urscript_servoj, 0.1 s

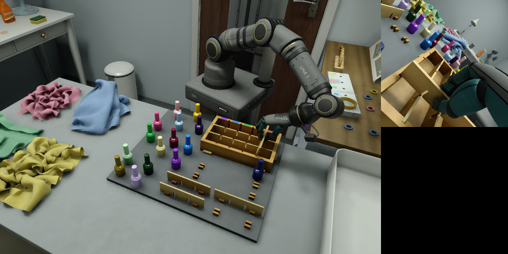R joints -77 53 -15 63 -20 104 138, 299 351 865, 5 -23 -97, 29 -93 23, 1, tips 13 32 104, 18 46 105, 3 46 105. Torso joints 472. Base. Camera 948 589 1439, -59 -50 -64, -65 76 1
servoj([-1.3483, 0.9290, -0.2586, 1.1002, -0.3468, 1.8159, 2.4172])
rq_move(252)
set_thumb([0.013, 0.032, 0.104])
set_index([0.018, 0.046, 0.105])
set_middle([0.003, 0.046, 0.105])
set_torso([0.472])
set_base([0.000, 0.000, 0.0000])

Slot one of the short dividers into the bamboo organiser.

servoj([-1.3463, 0.9306, -0.2561, 1.0985, -0.3421, 1.8121, 2.4169])
rq_move(255)
set_thumb([0.014, 0.036, 0.103])
set_index([0.018, 0.043, 0.105])
set_middle([0.003, 0.044, 0.105])
set_base([0.000, 0.000, -0.0005])
